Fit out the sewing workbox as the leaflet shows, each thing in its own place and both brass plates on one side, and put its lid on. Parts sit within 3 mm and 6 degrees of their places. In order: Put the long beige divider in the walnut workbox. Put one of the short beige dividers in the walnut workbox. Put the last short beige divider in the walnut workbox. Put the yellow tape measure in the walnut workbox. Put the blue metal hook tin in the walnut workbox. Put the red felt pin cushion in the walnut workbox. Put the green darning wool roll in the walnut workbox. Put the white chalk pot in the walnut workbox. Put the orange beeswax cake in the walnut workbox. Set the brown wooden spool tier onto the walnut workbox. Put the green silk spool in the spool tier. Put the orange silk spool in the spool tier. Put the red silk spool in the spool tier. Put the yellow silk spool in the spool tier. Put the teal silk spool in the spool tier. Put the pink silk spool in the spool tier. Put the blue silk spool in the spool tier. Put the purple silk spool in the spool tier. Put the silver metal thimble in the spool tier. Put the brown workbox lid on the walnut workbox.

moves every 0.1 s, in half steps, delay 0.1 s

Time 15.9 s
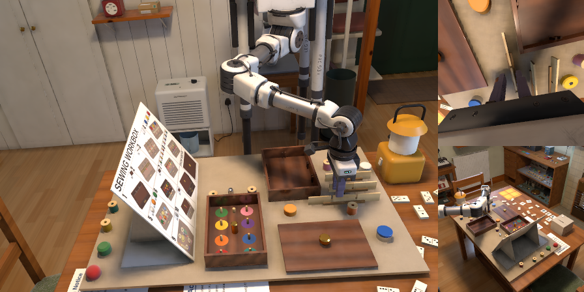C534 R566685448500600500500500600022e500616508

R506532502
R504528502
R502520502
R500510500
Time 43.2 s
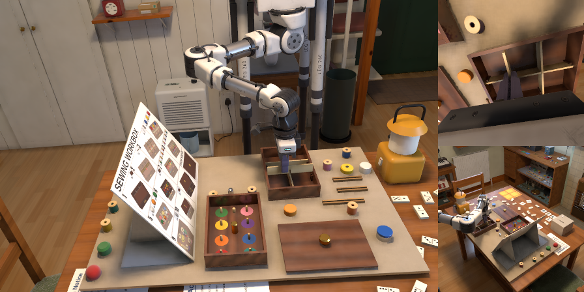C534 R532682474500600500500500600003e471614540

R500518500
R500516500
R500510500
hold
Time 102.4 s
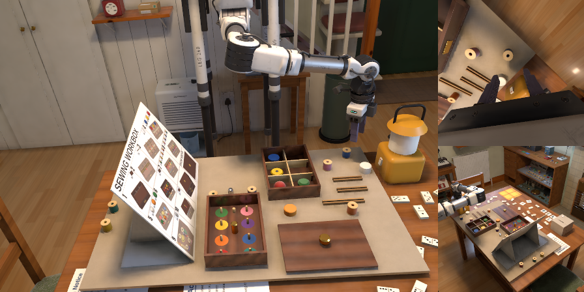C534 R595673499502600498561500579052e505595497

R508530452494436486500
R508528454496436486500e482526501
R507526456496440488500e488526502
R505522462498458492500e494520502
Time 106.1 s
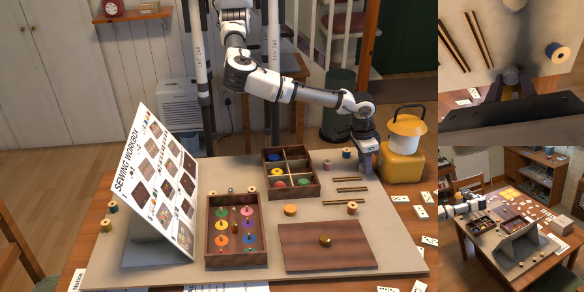C534 R598692482517599501496500600034e503610498

hold
R500500500
hold
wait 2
R498482500e496482498
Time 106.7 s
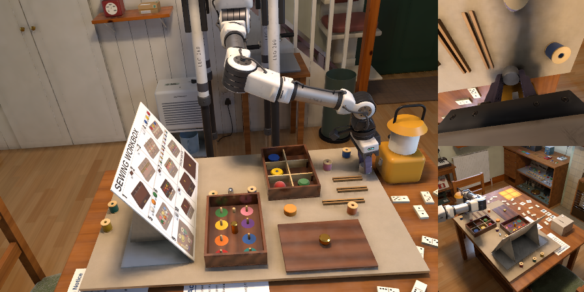C534 R598692482517599501496500600034e503610498

R496462502500498500500
R486442504498488500500
R472438511500480500500
R451444516500472500500e448466502
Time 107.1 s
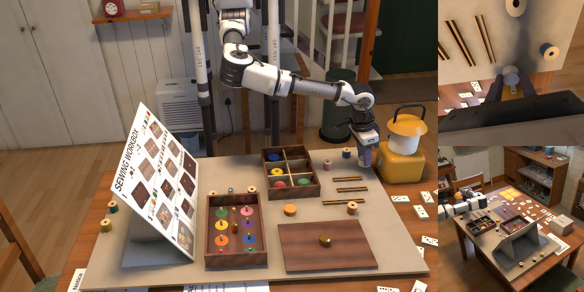C534 R596684483517598501490501600034e501605498

R435460522500468500500e434470506
R421476525500466500500e424480511
R411490529502464500500e419488515
R407496531502462500500
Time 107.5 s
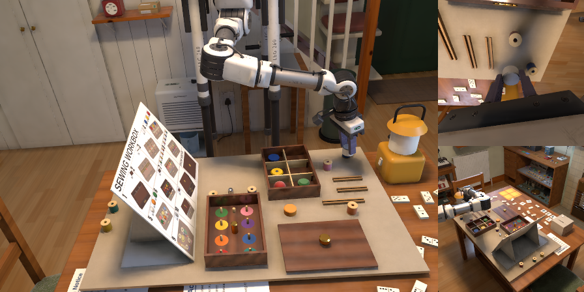C534 R582676488517598505468501595034e487599499

R405500533502460502500
R405500531500460502500e419490529
R407504531500462500500e421488533
R411506529500466500500e427492536
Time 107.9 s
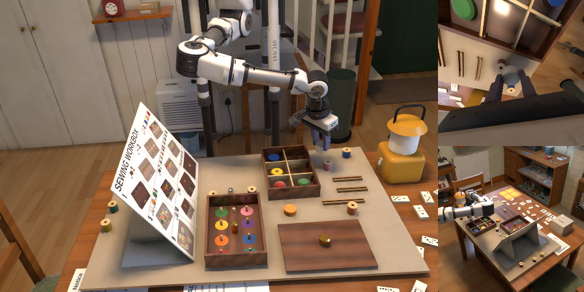C534 R562676494514599509443500582034e470598504

R419512527500472502500e437498534
R441516520500482502500e455500527
R464516511e471500517
R484510503
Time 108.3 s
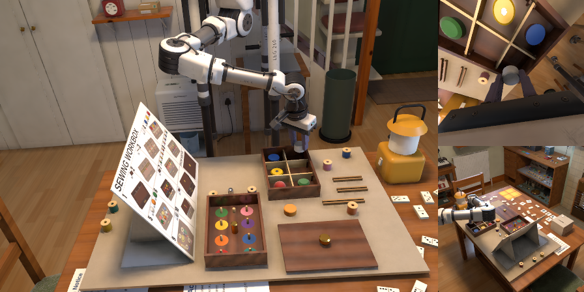C534 R547679499512599512429500571034e456597511

hold
hold
R496514504
R494530506
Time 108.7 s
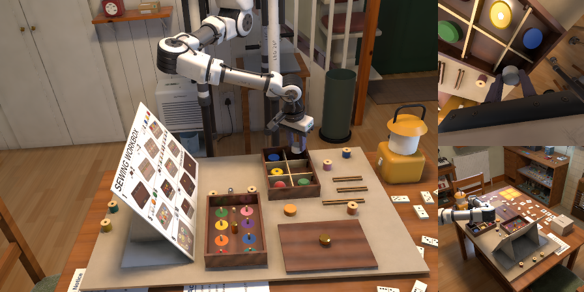C534 R546680499512599512429500571034e455597512

R494544506
R498548502
R500540500
R500526498
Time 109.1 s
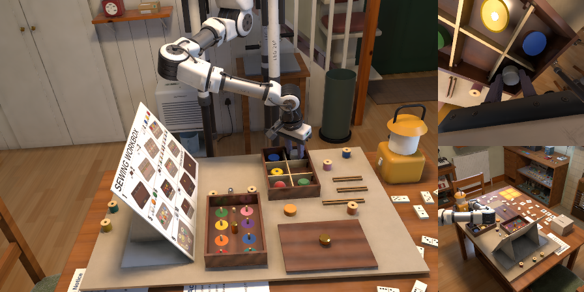C534 R545689500512599512429500571034e455602512

R500512500
hold
hold
R500500500502500500514
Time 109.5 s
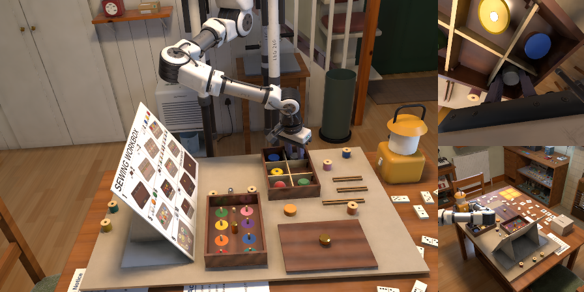C534 R545691500512599512429500571034e455604512

R500500500502500500508
hold
hold
hold
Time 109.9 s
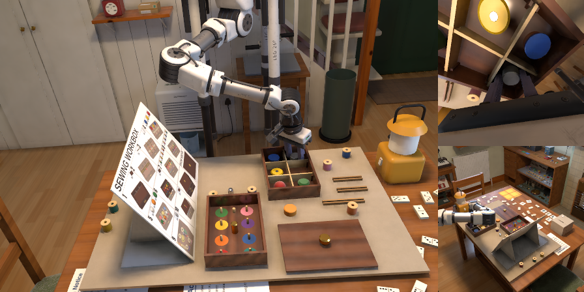C534 R545691500512598513430500571044e455604512

hold
hold
hold
R500484500
R500464500500500500510e494474502
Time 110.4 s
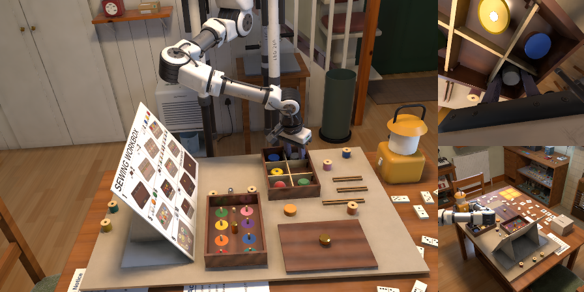C534 R545691500512598513429500571042e455604512

R498440496e494460502
R496428488498500500500e492456504
R491436464498500502500e494464504
R484456441496500504500e502472498
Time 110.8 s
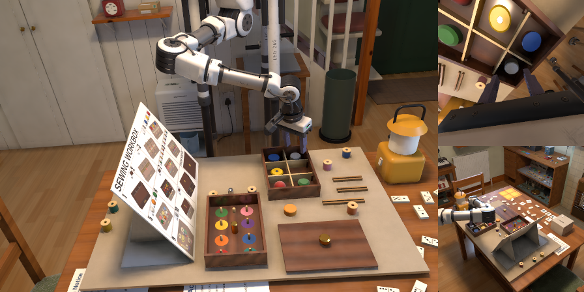C534 R545678498512599511430500571052e454597512

R479478417496500506500e508484494
R475490401494500506500e514490490
R474502393494500506500e520500487
R472502389494500506500e525500485
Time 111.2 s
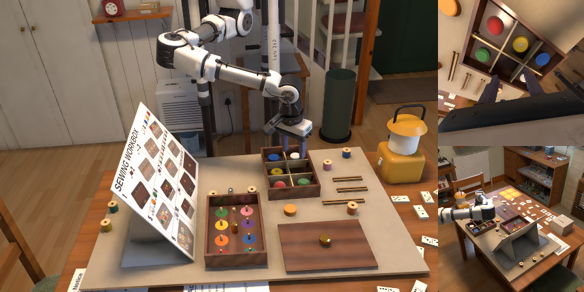C534 R540674481508599508429500571052e455593512

R472502391494500508500e529502483
R472502393492500508500e533504481
R475508397492500506500e535506481
R475520407494500506500e535514481
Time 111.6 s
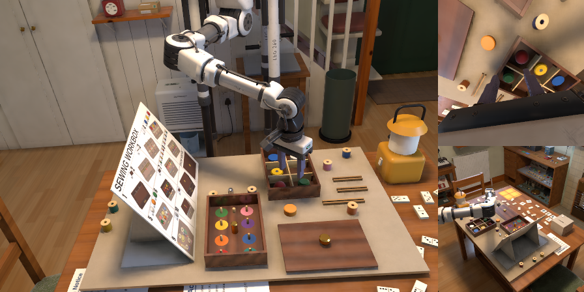C534 R534674458503600504429500571052e461594508

R480538425494500506500e533524483
R486550445e530530487
R491550468496500502500
R495536482
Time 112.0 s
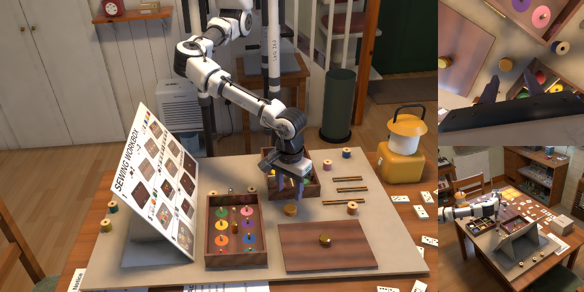C534 R530682444501600501429500571052e468598505

R498522494
hold
hold
hold
R504516496
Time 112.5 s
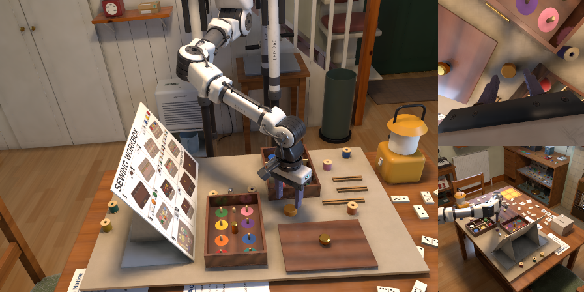C534 R530686442500600500429500571052e469601504

R508534494
R508540496
R504532496
R500518498
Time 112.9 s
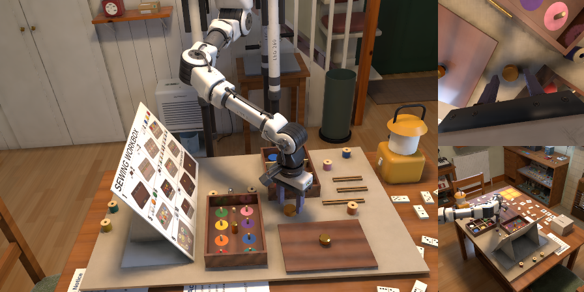C534 R531691442500600500429500571052e471605504

hold
hold
R500500500500500502495
hold
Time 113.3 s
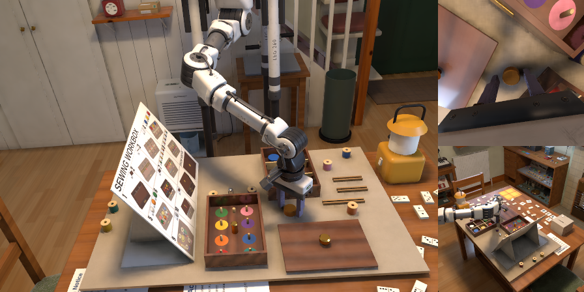C534 R531693441500600500429500571052e472606504

R500500500500500500500
hold
hold
R500500502500500500495
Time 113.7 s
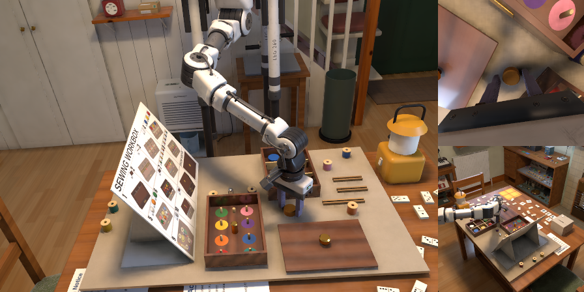C534 R531693441500600500429500571047e472606504

hold
R500500500500500500495
hold
R500500500500500500495
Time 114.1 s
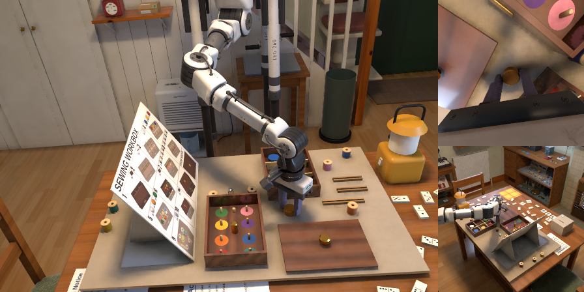C534 R531693441500600500429500571037e472606504

hold
R500500500500500500495
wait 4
R500482500e496484500
R500462502e494472500
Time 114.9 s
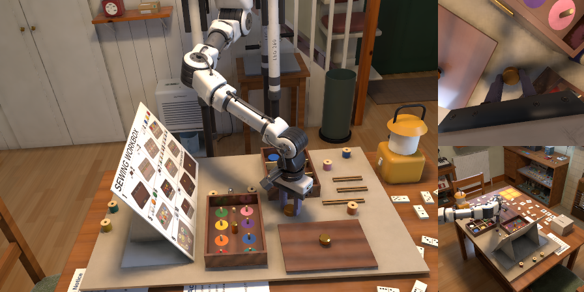C534 R531693441500600500429500571034e472606504

R504440512500502500500e486462504
R509430524500506500500e480454505
R515438543500506500500
R518452557502506500500
